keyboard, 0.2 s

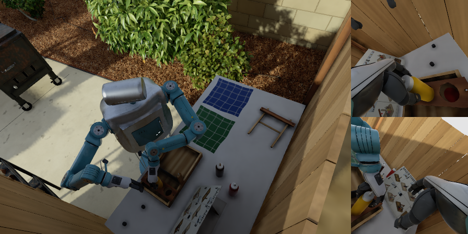R -358 1007 312, 25 97 -6, 94 -26 -22, 81, tips 15 -1 124, 21 95 125, 4 94 125. L -291 1174 398, 1 100 1, 7 -1 100, 42, tips 15 -16 124, 21 -74 125, 4 -73 125. Base. Camera 1330, -12 81 58, 99 15 0

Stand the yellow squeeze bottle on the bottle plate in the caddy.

L> f19 x15
